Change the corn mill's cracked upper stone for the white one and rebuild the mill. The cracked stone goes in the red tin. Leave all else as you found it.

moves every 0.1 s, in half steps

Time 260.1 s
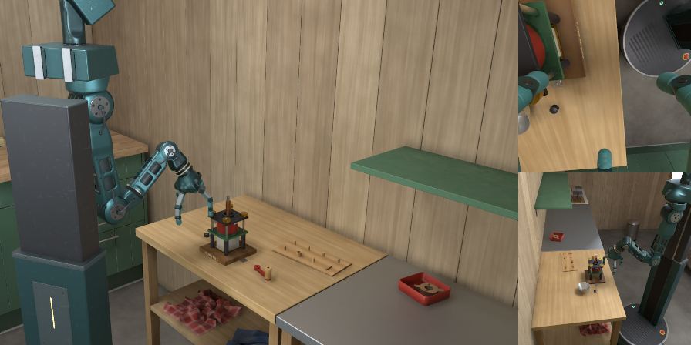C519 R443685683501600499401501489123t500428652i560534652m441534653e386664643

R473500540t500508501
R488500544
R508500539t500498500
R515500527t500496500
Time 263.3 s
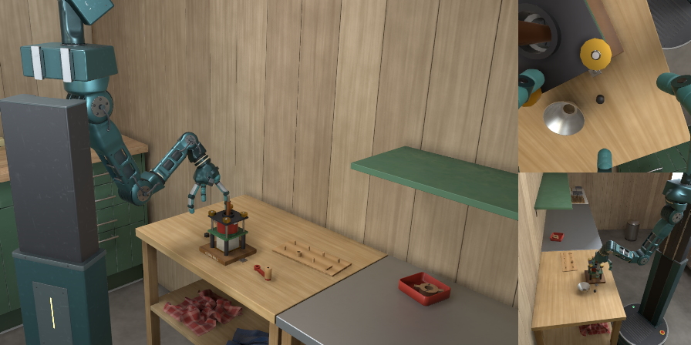C519 R457685704500600499403500524126t500423651i560534652m441534653e402656664

R536500554503490500500t500510501
R552504538
R547508491t500492500
R525504456t500487500
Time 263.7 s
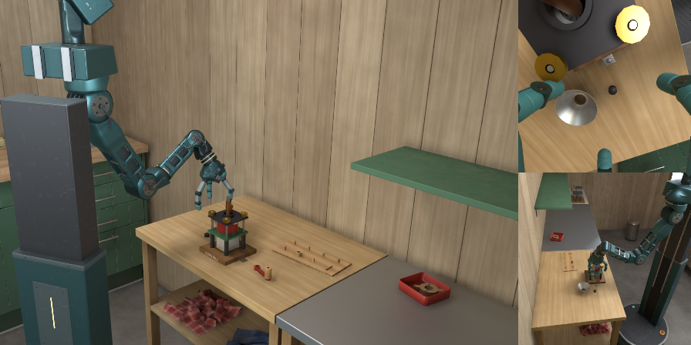C519 R463685711501600499402501522114t500442653i560534652m441534653e406654668

R493498441t500486499
R460498448t500490499
R447498486
R453500527t500504501
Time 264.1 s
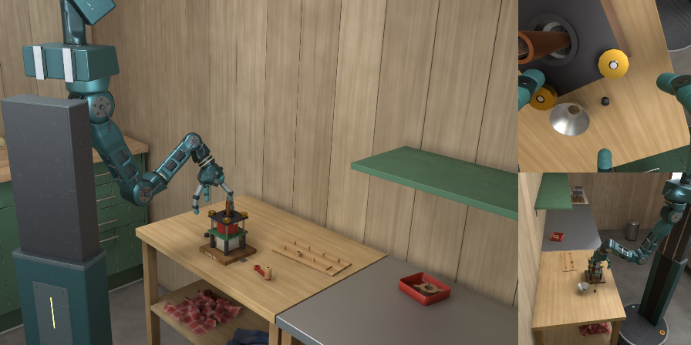C519 R459685703501600500402501521127t500423651i560534652m441534653e402657663

R480502551t500507501
R512500560t500509502
R536500554t500509502
R552502541t500508501
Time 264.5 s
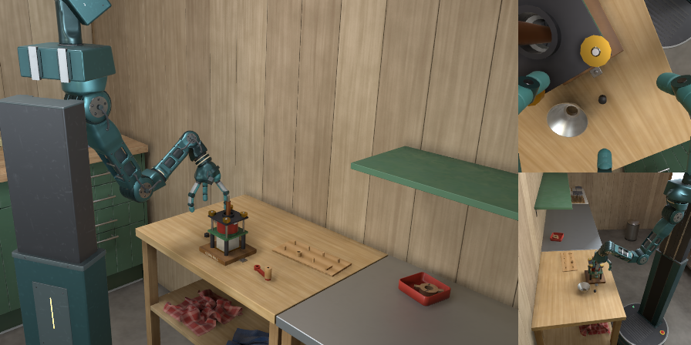C519 R458685705500600497405501530121t500431653i560534652m441534653e404655667

R549504525
R534506509
R506504499t500496499
R469502488t500501500
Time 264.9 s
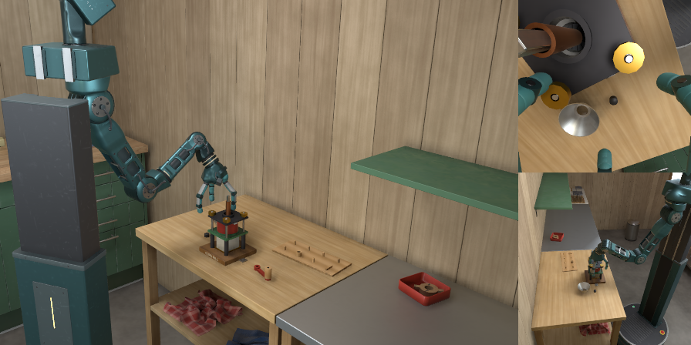C519 R464685705501600499403501525122t500430652i560534652m441534653e405655665

R448498495
R450498519t500508502
R471498543t500513503
R506498561t500514503
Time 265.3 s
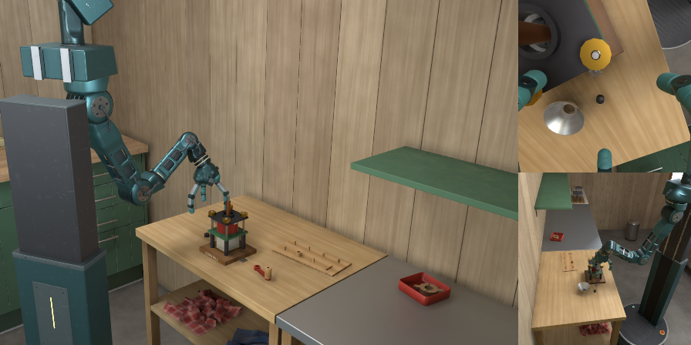C519 R457685704500600499403500524125t500425651i560534652m441534653e402656665

R536502554t500509501
R552506518t500500499
R543502478t500496499
R516498451t500494500
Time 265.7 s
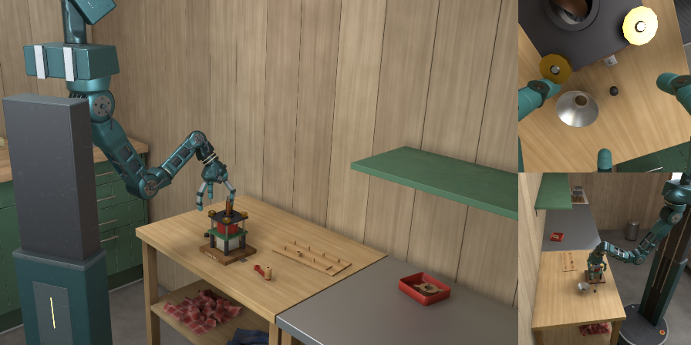C519 R464686711500600500402500521115t500440653i560534652m441534653e407654668

R498496448t500492500
R490498464t500497500
hold
hold
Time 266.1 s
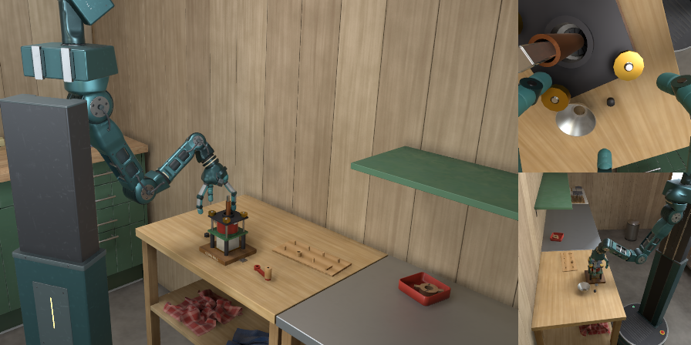C519 R464685703501600500402500521122t500430653i560534652m441534653e406656664

R501502506
hold
R496500499t500502500
R478498495
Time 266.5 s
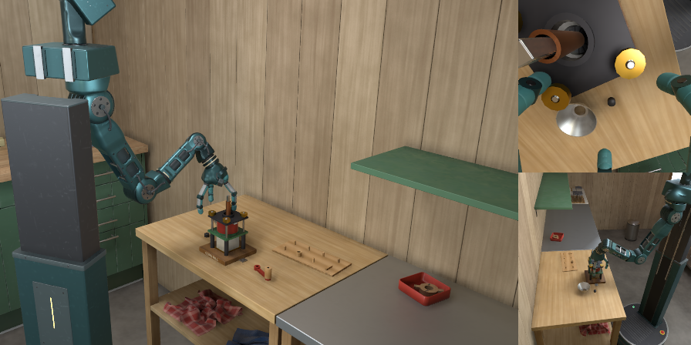C519 R464685704500600500402500521122t500429652i560534652m441534653e405656664

R461500495
R457500509t500504500
R464500530t500508501
R484498549t500510501
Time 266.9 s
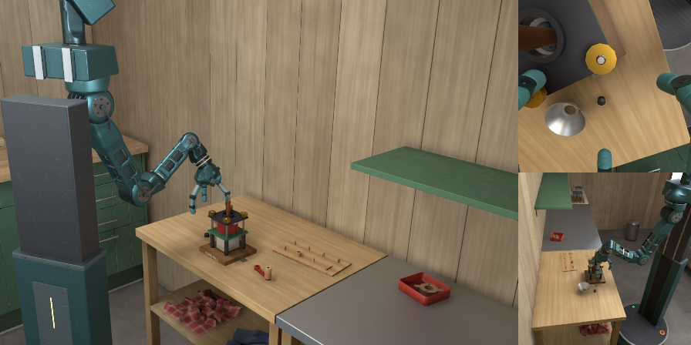C519 R457685704500600499403500523124t500427651i560534652m441534653e402657663

R508498557t500509501
R535502546
R547504514t500499500
R542500479t500496500
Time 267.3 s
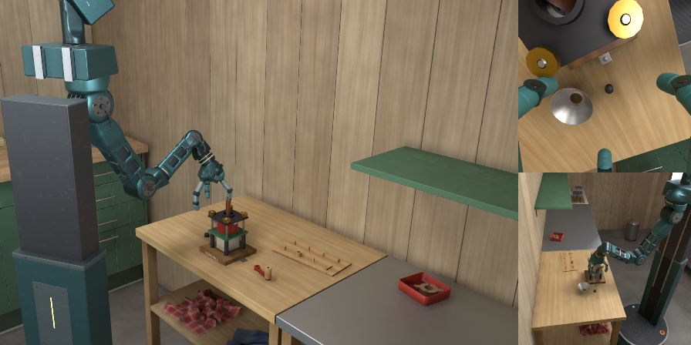C519 R460685712501600499402501522117t500436653i560534652m441534653e406654668

R522498456t500495500
R496498451t500495500
R471500459t500498500
R457500484
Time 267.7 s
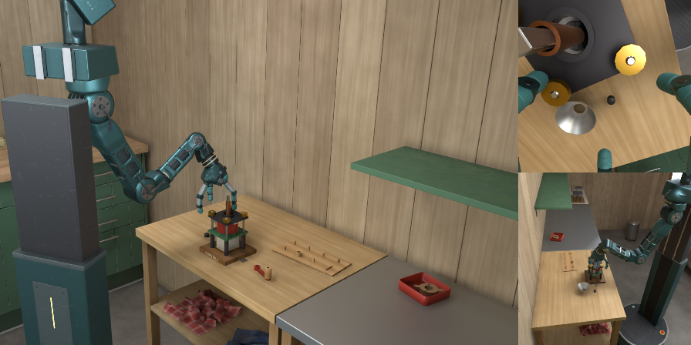C519 R464685705501600500402500520124t500427652i560534652m441534653e405656664

R454500507t500505501
R465500531t500508501
R482500549t500512502
R507498559t500512502
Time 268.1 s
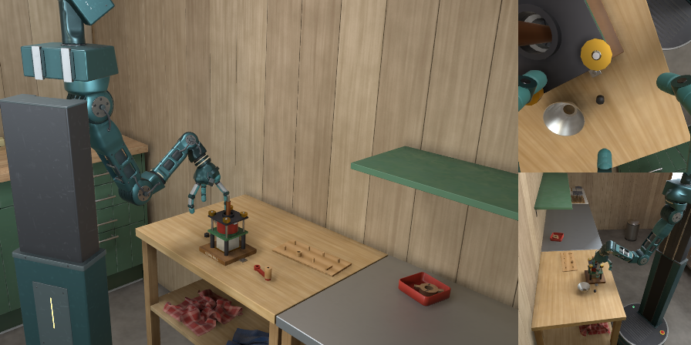C519 R456685704500600498403501525123t500428652i560534652m441534653e402656665

R533500559t500509501
R550506527
R550504486t500495500
R523498455t500495500
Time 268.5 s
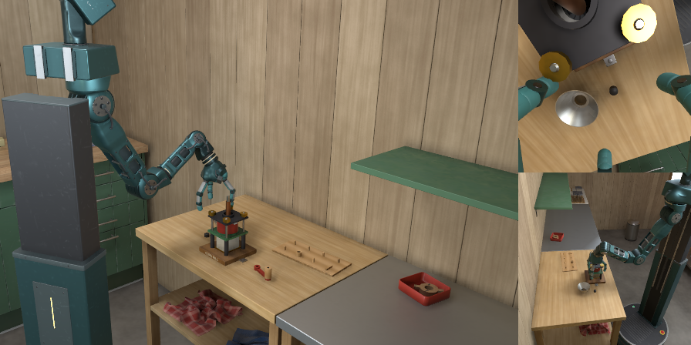C519 R463686712500600499402501522117t500437653i560534652m441534653e407654668

R496494443t500494499
R483498451t500496499
R485500473
R504500501
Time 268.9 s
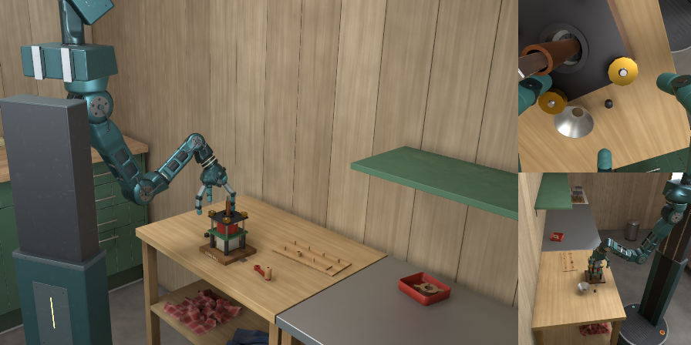C519 R463685702500600500402500521122t500430652i560534652m441534653e405656663

R522502515t500501500
R522502515
R509500505
hold
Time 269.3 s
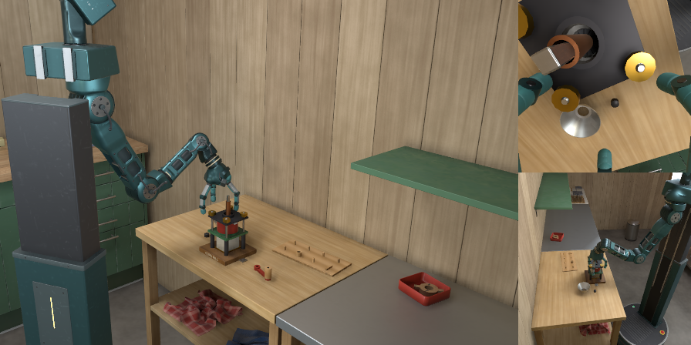C519 R467685704500600500402500521121t500431652i560534652m441534653e407655665

hold
hold
hold
R500502500
